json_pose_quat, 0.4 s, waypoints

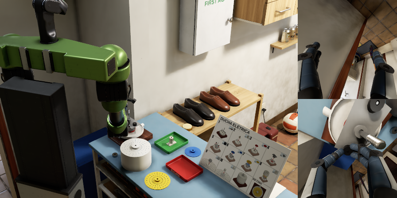R 645 3 1002, -2 -1 -100, -100 -7 2, 14, tips 0 -16 145, 12 15 146, -12 14 146. L 532 686 1112, 33 34 -88, -94 6 -33, 126, tips 0 75 145, 12 -74 147, -12 -74 147. Base. Camera -995 -764 2129, 82 30 -49, 33 -94 -2
{"right": {"position": [0.645, 0.003, 1.002], "rotation": [0.008, 0.733, -0.680, -0.003], "gripper": 0.014, "thumb": [0.000, -0.016, 0.145], "index": [0.012, 0.015, 0.146], "middle": [-0.012, 0.014, 0.146]}, "left": {"position": [0.532, 0.686, 1.112], "rotation": [0.247, -0.685, 0.686, 0.004], "gripper": 0.126, "thumb": [0.000, 0.075, 0.145], "index": [0.012, -0.074, 0.147], "middle": [-0.012, -0.074, 0.147]}, "base": [0.000, 0.000, 0.000]}

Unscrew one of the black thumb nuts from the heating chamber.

{"right": {"position": [0.646, 0.004, 1.003], "rotation": [-0.001, 0.772, -0.636, 0.000], "gripper": 0.000, "thumb": [0.000, -0.003, 0.139], "index": [0.012, 0.004, 0.142], "middle": [-0.012, 0.004, 0.142]}}
